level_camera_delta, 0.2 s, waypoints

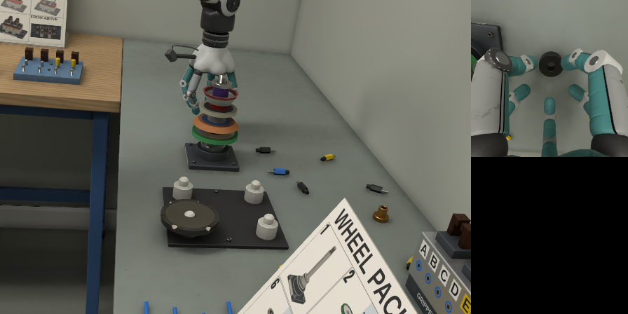R 3 491 1275, 0 100 0, 61 0 79, 57, tips 0 -37 146, 35 -11 147, 21 30 146, -21 30 146, -35 -11 146. Base. Camera 1384, 6 43 90, 99 -14 0

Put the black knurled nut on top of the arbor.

R500501500500500500501t500500500i501500500m500500500r500500500l500500500 B500500500
